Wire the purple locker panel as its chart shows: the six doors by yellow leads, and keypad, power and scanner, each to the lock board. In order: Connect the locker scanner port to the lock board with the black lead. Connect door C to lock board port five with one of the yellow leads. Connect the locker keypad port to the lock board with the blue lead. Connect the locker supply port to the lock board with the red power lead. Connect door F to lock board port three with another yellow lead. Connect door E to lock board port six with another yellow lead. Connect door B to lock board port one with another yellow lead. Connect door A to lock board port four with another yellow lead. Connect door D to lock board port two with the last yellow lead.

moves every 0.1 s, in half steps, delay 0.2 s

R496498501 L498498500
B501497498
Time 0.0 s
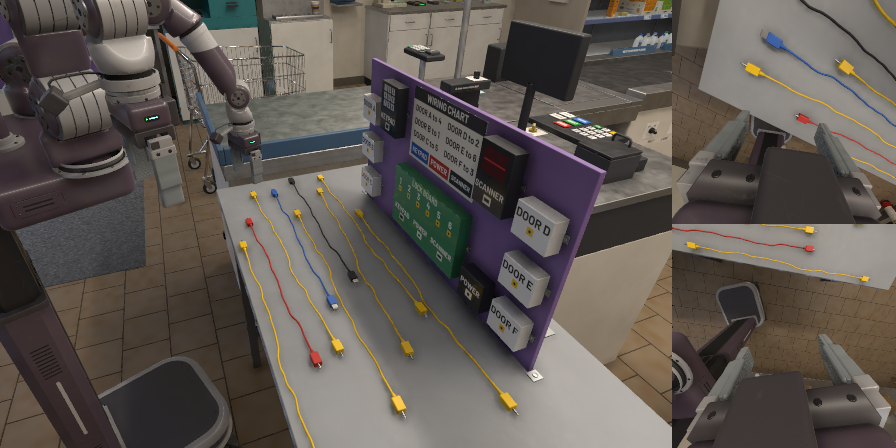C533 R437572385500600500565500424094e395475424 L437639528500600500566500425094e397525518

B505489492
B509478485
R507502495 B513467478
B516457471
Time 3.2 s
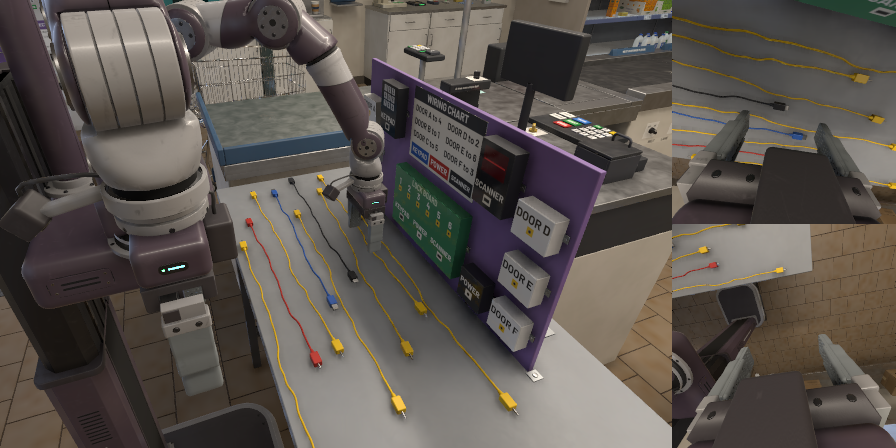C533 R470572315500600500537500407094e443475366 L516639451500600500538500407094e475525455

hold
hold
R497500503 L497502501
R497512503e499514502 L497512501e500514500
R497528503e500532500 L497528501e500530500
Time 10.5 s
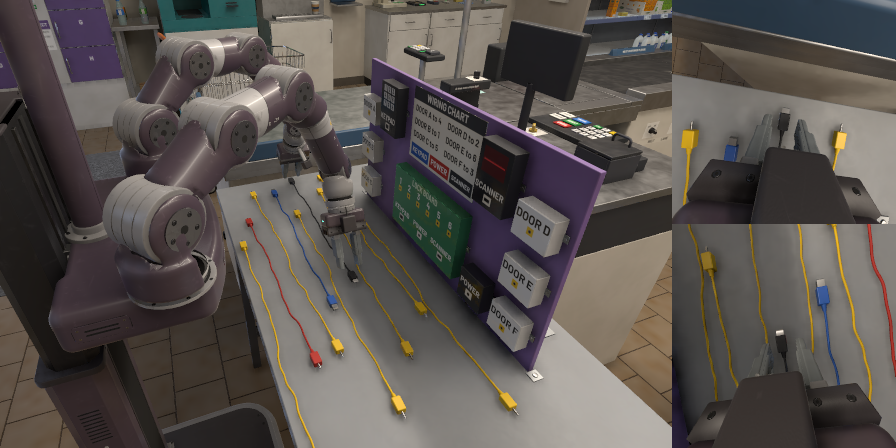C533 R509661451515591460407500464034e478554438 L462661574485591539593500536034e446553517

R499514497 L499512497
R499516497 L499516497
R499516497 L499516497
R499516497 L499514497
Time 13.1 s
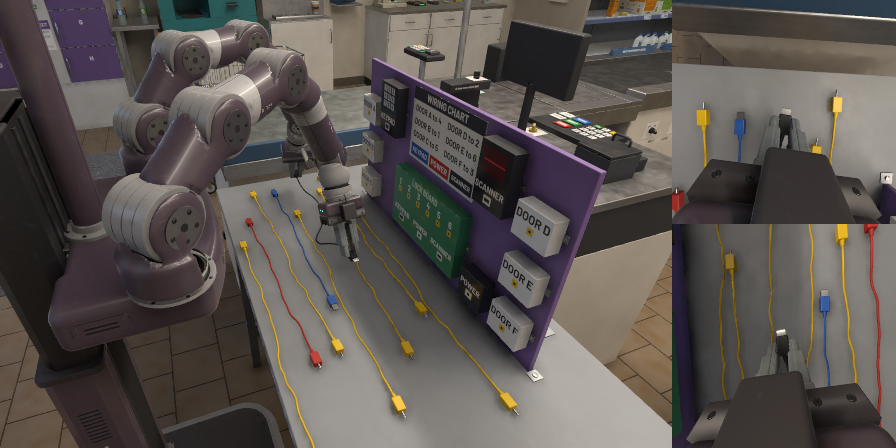C533 R510650451521591464413500451016e475544435 L469654561487591538597504522016e449544509

R520416471498470499500 L548482401491532505500
R520418471498472499500 L548482403493534506500
R521418470498472499500 L550484402493536506500
R522418468498470499500 L552484402494536504500
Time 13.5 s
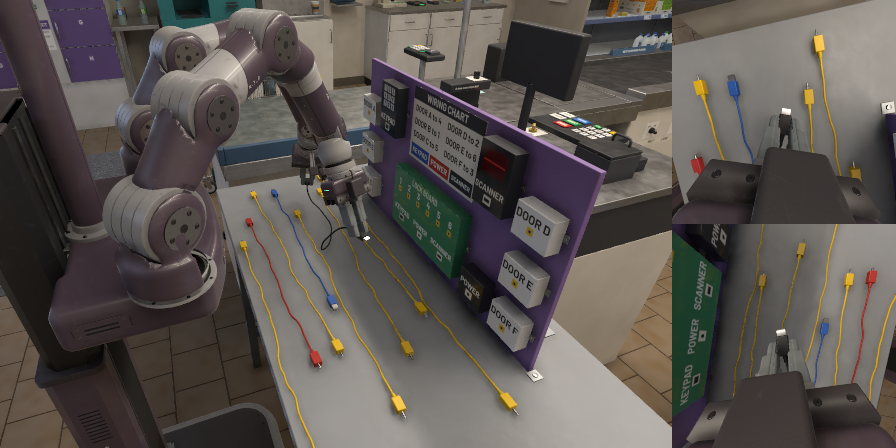C533 R514632446529591470427501432016e472528425 L479651541491593536599510499016e455539498

R524420467499470502500 L550482402494536504500
R525422465499470502500 L550482404497536503500
R526424461500470500500 L550484402497536501500
R527426459498472499500 L551484404498536499500
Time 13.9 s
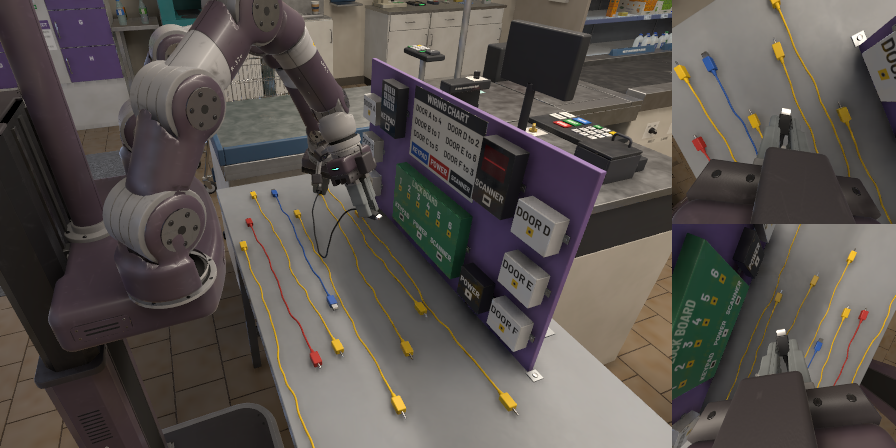C533 R519615440535591476443500418016e468515413 L490647521496594534595514473016e459534486

R530428458498472499500 L551482404496534499500
R531430456498470499500 L552482402496534499500
R532432453500470500500 L552484402497534497500
R533434451500470500500 L552484402498534495500
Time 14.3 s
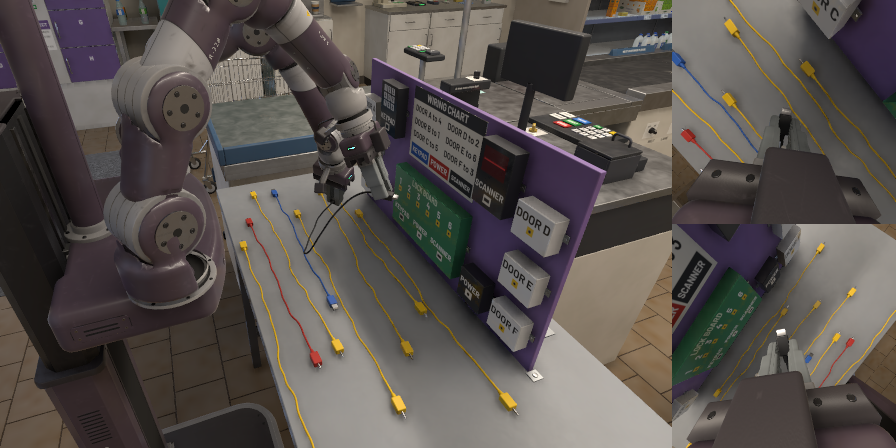C533 R525600432539591484463500407016e463506400 L501644501505594533585514450016e461532473

R534436449500470500500 L552484402498532495500
R534440447498470499500 L551484404498532495500
R538448444498470499500 L551482404499532493500
R541458441499470497500 L552482402497530492500
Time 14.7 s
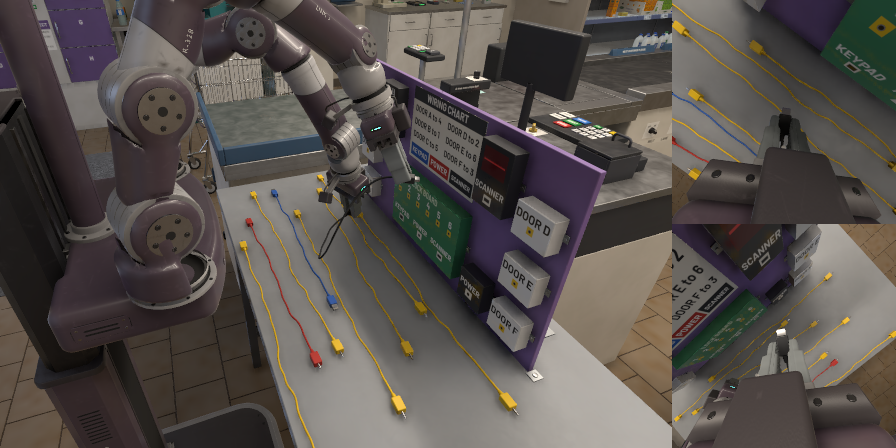C533 R532586421541591494485501401016e459501388 L512641480515594530571511431016e463531462

R543474435499470497500 L552482402497528490500
R544492434498470499500 L552482402496528490500
R544516438498470499500 L552484402496528490500
R547534448498470499500 L557488407496526490500
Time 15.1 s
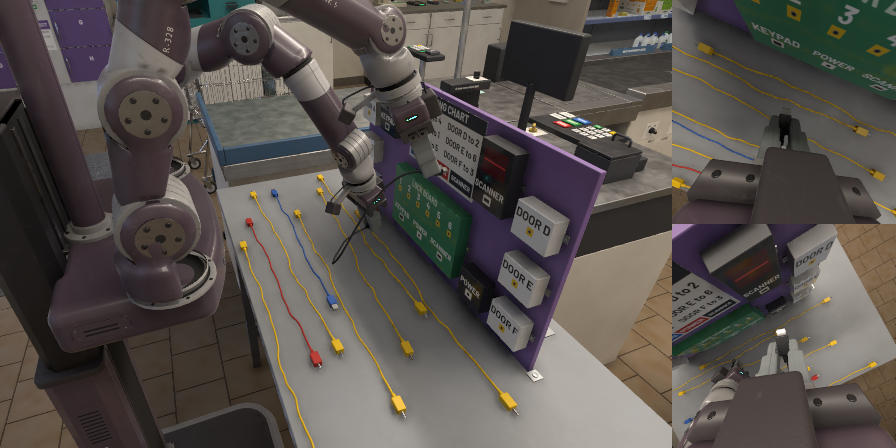C533 R541577408542591503507501400016e457499382 L524637460526593525555507417016e464532452

R545546475498470499500 L561502423496520490500
R542550504499472497500 L563516446497514490500
R534546522499482497500 L555530477497508492500
R524534527500492500500 L540534503
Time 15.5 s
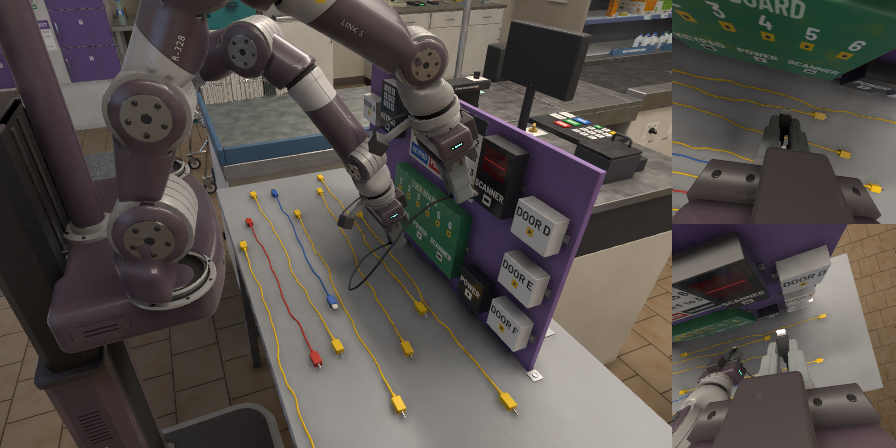C533 R552583398540591512528500404016e466502379 L536636441535592518540502408016e466536444

R507518520500496500500 L522520511
R498504510 L507506505
L498498499501500498500
hold
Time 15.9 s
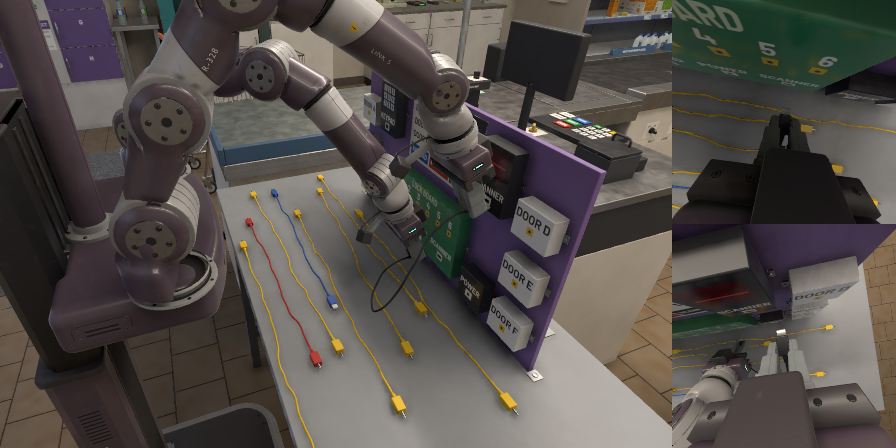C533 R558591402539591515536500407016e474506381 L545642439539591515536500407016e471544443

L497498501
hold
hold
R497498503 L497498503
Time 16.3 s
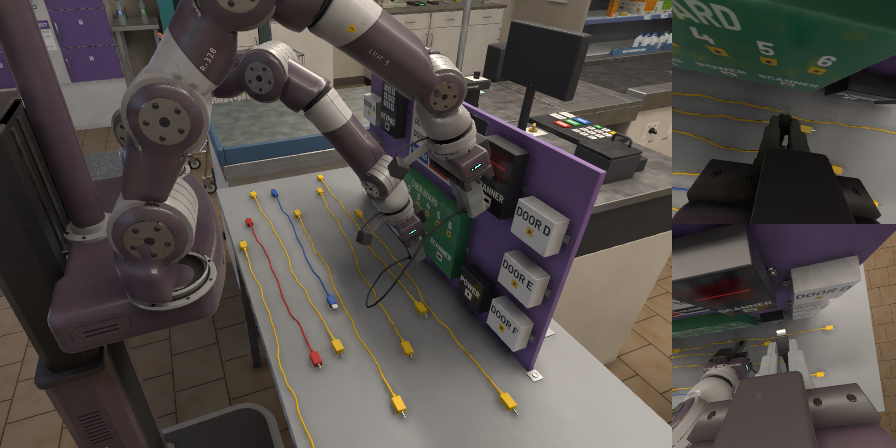C533 R557591401539591516537500407016e474506381 L545642438539591515536500407016e471545443

R494498504 L496498505
R494498504
R496498505
L497498503
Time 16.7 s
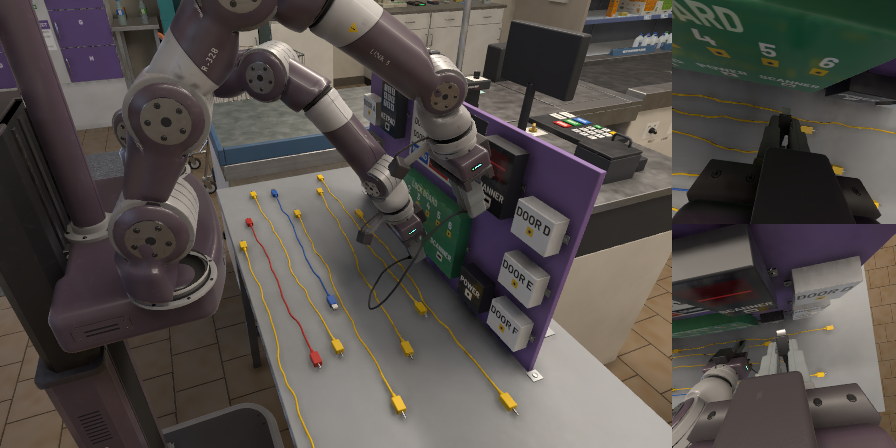C533 R557591402539591515537500407016e474506381 L545642439539591515536500407016e471545443

R497498501
hold
R496502509 L501502503
R496512531 L507510505
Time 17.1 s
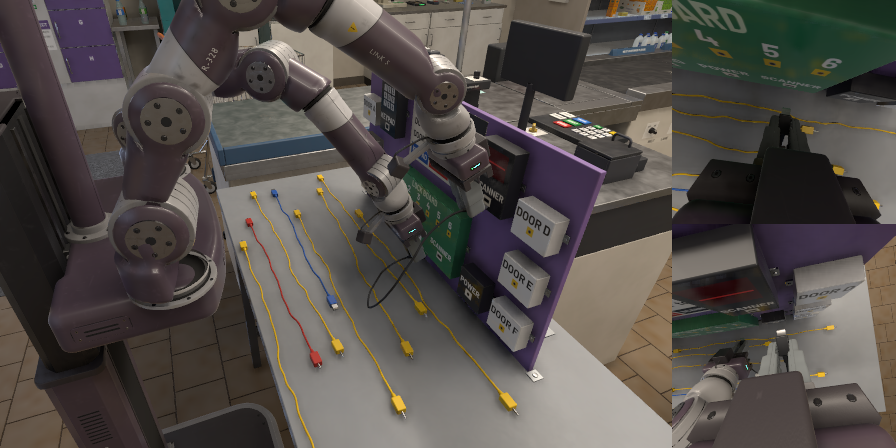C533 R557591402539591515537500407016e474506381 L545642439539591515536500407016e471545443

R500520549 L514518508
R506522554500502500500 L519520512
R510516549 L523516512
R514510536 L522510511
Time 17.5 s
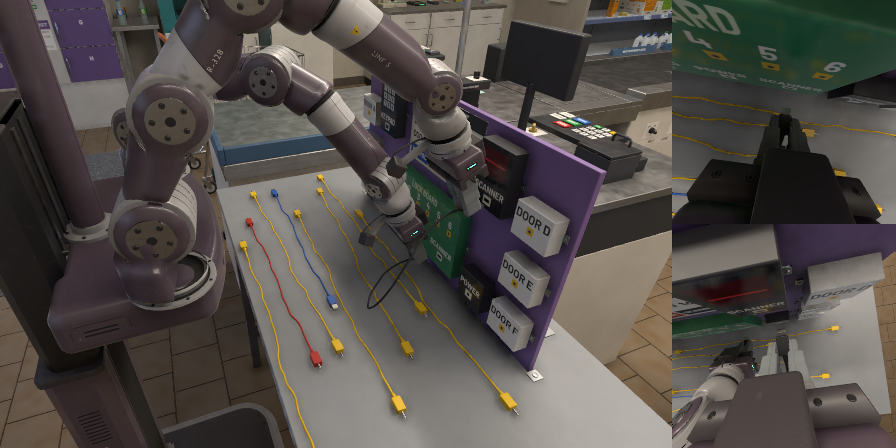C533 R557594408539591515537500407016e476507384 L547645440539591515536500407016e473547444

R514502519 L517502507
R508498507 L509498504
L499498502
hold
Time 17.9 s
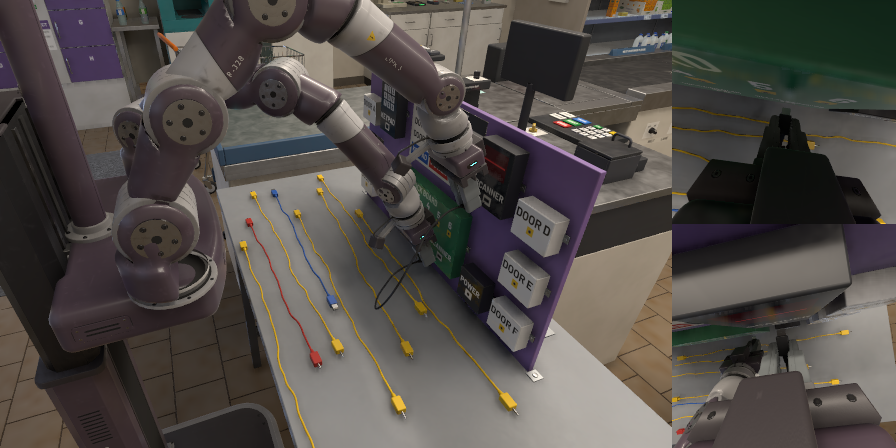C533 R561597415539591515536500407016e480510388 L552647442539591515536500407016e476552445

hold
hold
hold
hold
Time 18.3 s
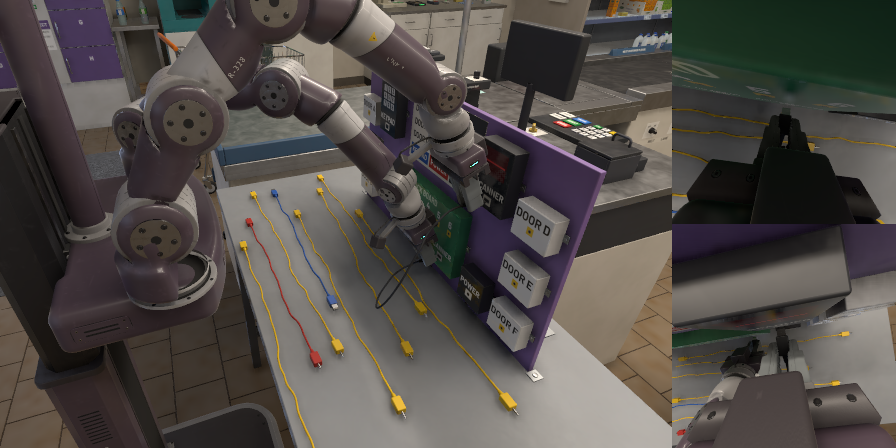C533 R561597415539591515536500407016e480510388 L552647442539591515536500407016e476553445

R496498500
hold
hold
hold
R500498500 L502498501
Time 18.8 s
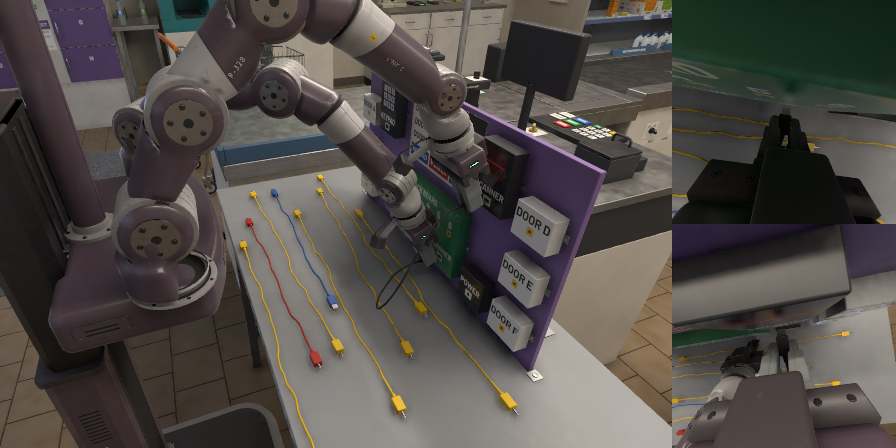C533 R561597415539591515536500407016e480510388 L552647442539591515536500407016e476553445

R504498501 L504498501
R505498504 L506498502
R507498505 L505498504
R507496505 L506498507
R509498506 L508498507
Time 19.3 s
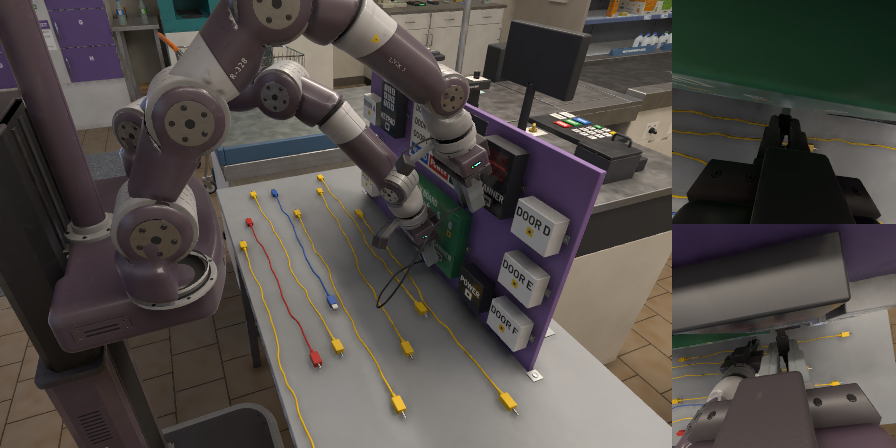C533 R562597415539591515536500407016e481511388 L554647442539591515536500407016e476553445

R512498507 L512498507
R518498509 L518500509
R523500512 L522500509
R527500513 L526500510
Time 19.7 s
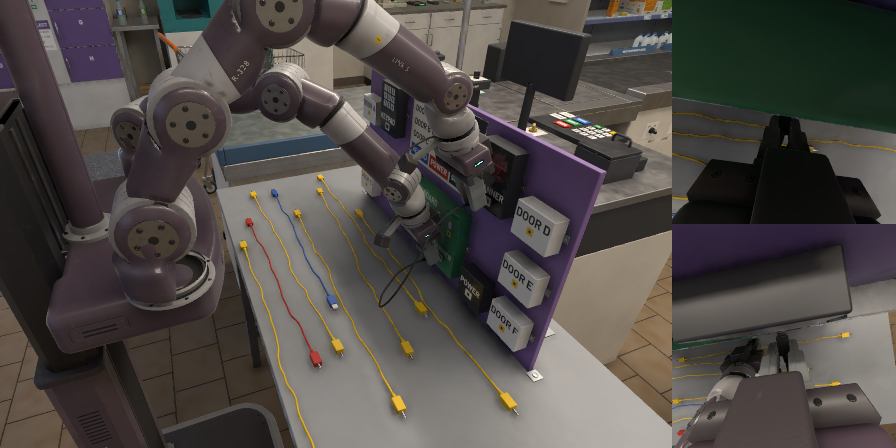C533 R563597416538591515536500407016e483512389 L554647443539591515536500407016e477555446

R533500515 L530500512
R533500515 L533500513
R535500516 L535500514500500496500
R533500513 L533500513
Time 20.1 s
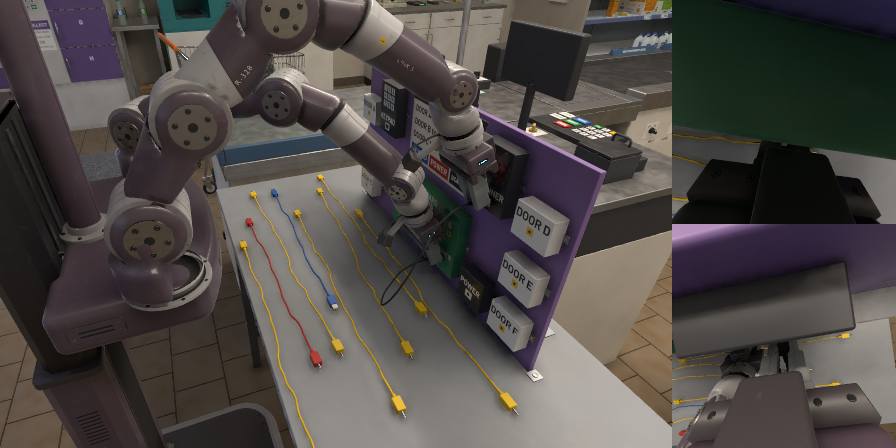C533 R565597416538592514535500406016e485514390 L556647443538591515537500407016e478558446

R524500510 L524500510
R513500505 L513500505
R503500503 L504500501
R496500500 L496500500
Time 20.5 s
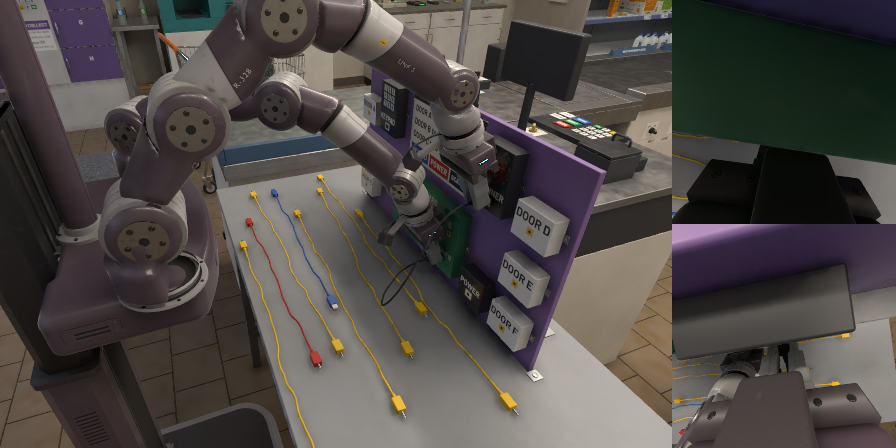C533 R565597416537592514536500407016e486515390 L556647443537592515537500407016e479559447

R496500500 L496500500
R496498500
hold
hold
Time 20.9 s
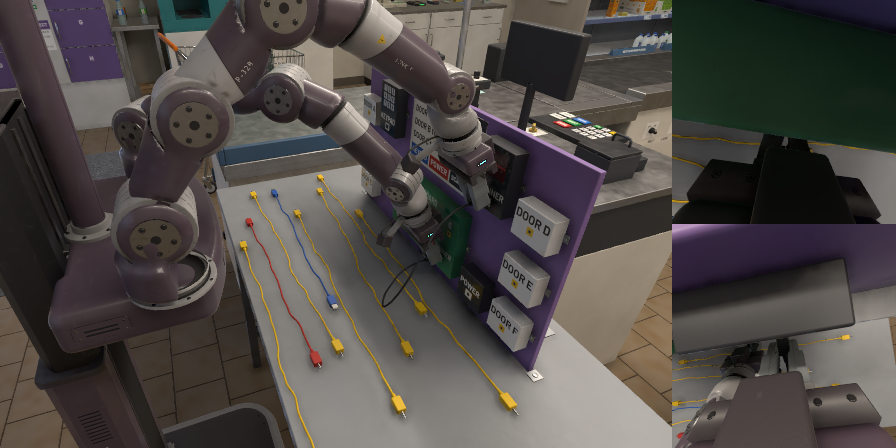C533 R565597416539591515536500407016e483512389 L556647443539591515537500407016e477555446

hold
hold
R496498500500500500511 L497498501500500500511
R492494499500500500528 L496494500500500500518
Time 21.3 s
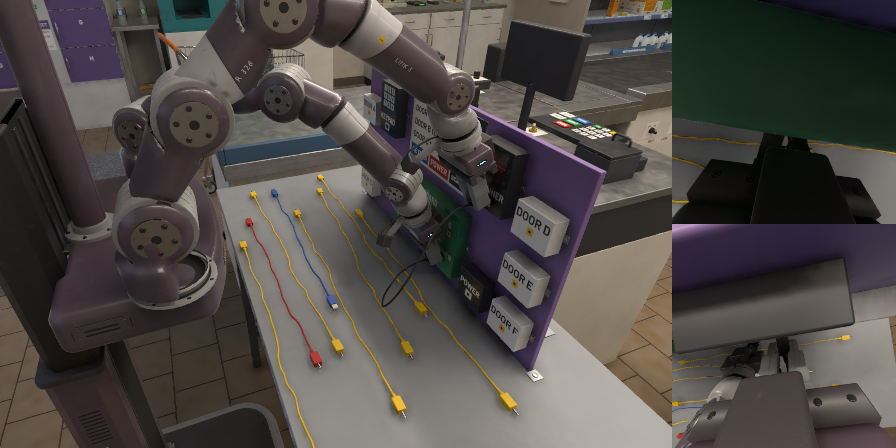C533 R565597416540591515536500407016e483512389 L556647443539591515537500407016e477555446

R483476495 L483472495
R470454490500502500500 L465446490500498500500
R459436479498512499500 L448432501499488502500
R458434466498522499500 L438438520499478504500
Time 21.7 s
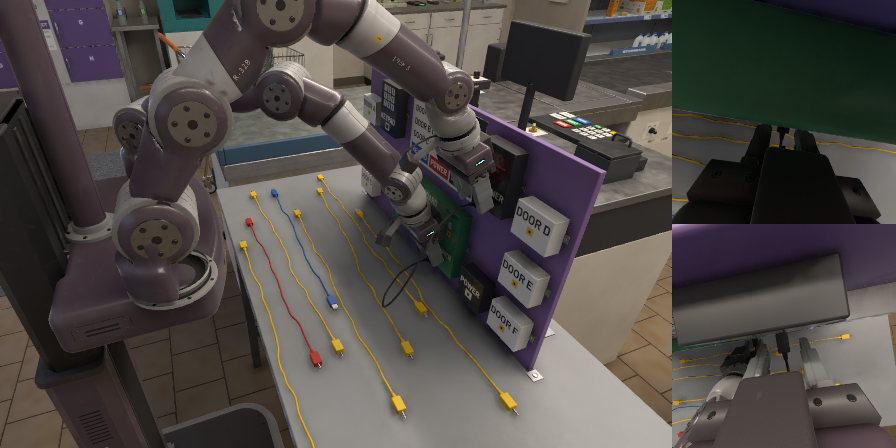C533 R563595416539591515536500407044e481511388 L554645443539591515537500407034e476552446

R479464444499528502500 L440466551497470507500
R503502423499532502500 L450496577498464510500
R519538421499534502500 L456514588501460509500
R520558428500534500500e517510494 L458518589501460509500e506492533
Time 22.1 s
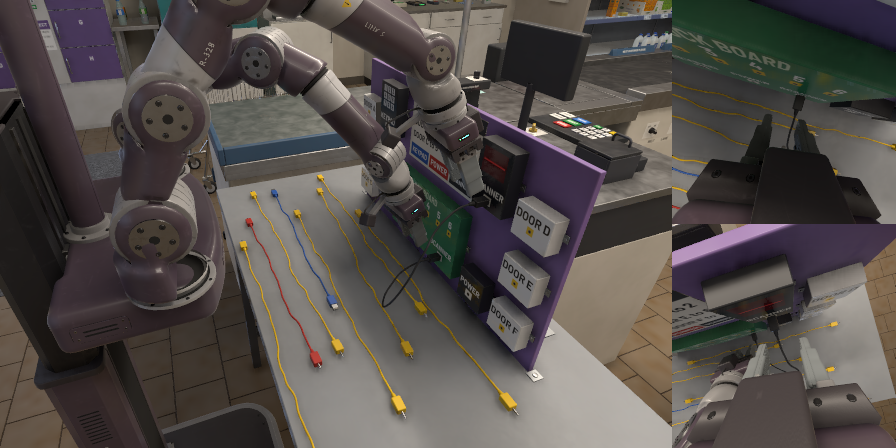C533 R556584408542590510523500403044e471505384 L543634447535592519549499413034e469539447

R514568432500534500500e533522492 L456516588501460507500
R511572435498534499500e542526493 L455514585502460505500
R511576440498534499500e545530495 L456514583502462505500
R512578444498534499500e549534496 L456514583502462505500
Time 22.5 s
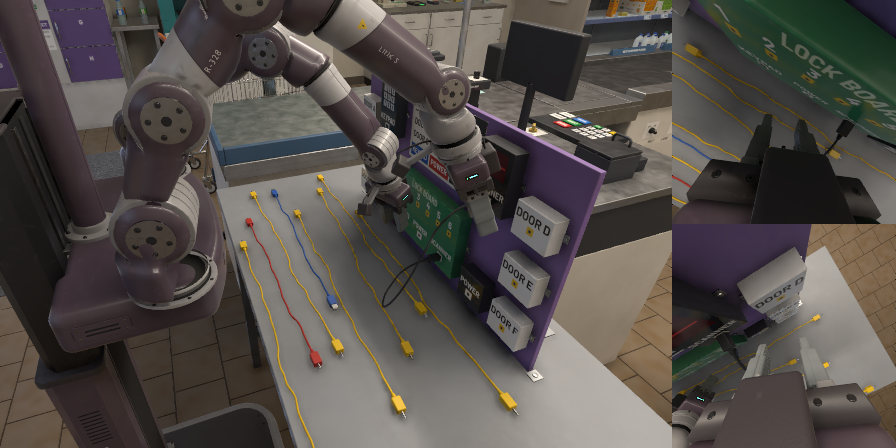C533 R560595392542591500499501400044e476507381 L535638465523594527572503430034e470537454

R510580448498534499500e552540495 L458516582503460503500
R509580450499534497500e552544495 L461514581504460501500
R509584452499534497500e553550496 L459514580504460501500
R508584454500532500500e555554496 L458514578504462500500
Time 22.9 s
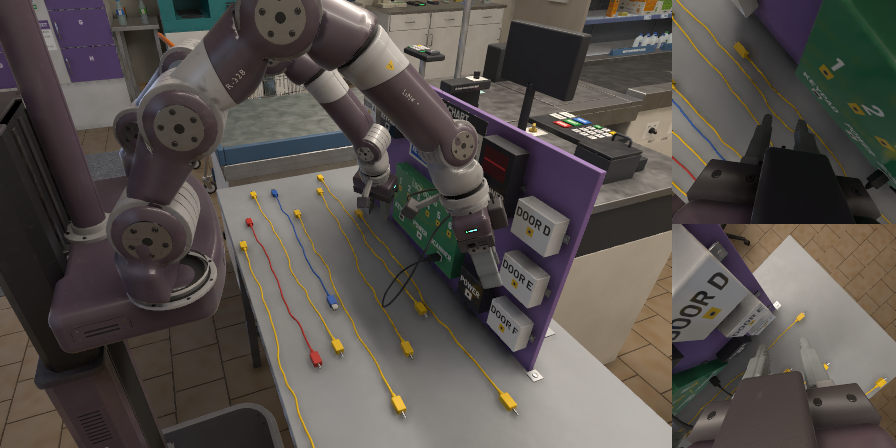C533 R563611380540591489474500403044e486514380 L526641483511594533588506453034e470538462

R506586457500532500500 L460514579504462500500
R507588462499534497500 L460512577504462500500
R508590464499534497500 L463514576505462498500
R511588468499532497500 L468518575506462496500
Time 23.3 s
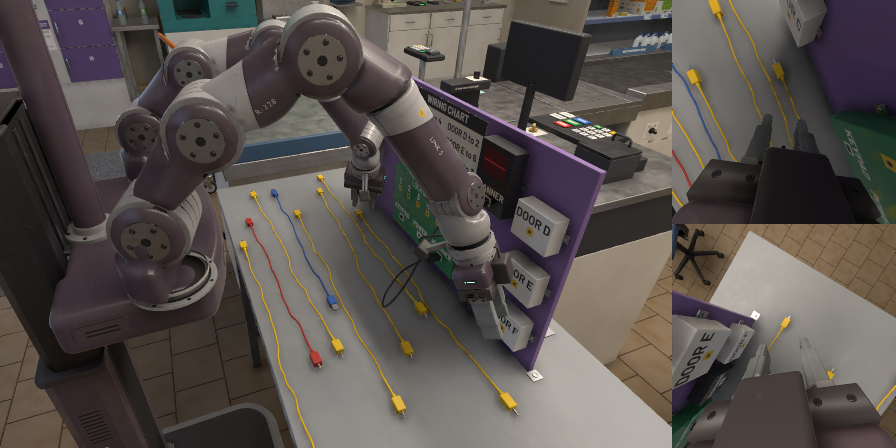C533 R565629370536591480452500412044e497525379 L518645500501593537598507481034e470541471

R517586479501532498500 L485532569507464494500
R525578493500530500500 L507544559507468492500
R526564504500520500500 L525548540507478492500
R524548510499510497500 L530542523504490495500
